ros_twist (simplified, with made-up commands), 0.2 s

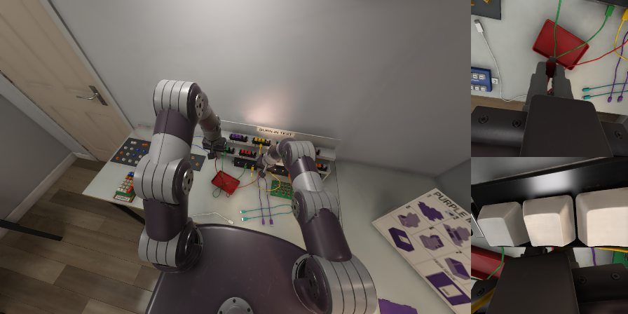R 555 -4 40, 9 24 -97, -1 -97 -24, 14. L 478 215 231, 8 0 -100, -1 -100 0, 11. Base. Camera 11 17 904, 57 13 -81, 22 -97 0

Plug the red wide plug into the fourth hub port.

right_twist: {linear: {x: 0.022, y: 0.001, z: 0.007}, angular: {x: 0.00, y: 0.00, z: 0.00}}
right_gripper: {position: 0.000}
left_twist: {linear: {x: -0.002, y: -0.001, z: 0.001}, angular: {x: 0.00, y: 0.00, z: 0.00}}
left_gripper: {position: 0.000}
cmd_vel: {linear: {x: 0.000, y: 0.000}, angular: {z: 0.00}}
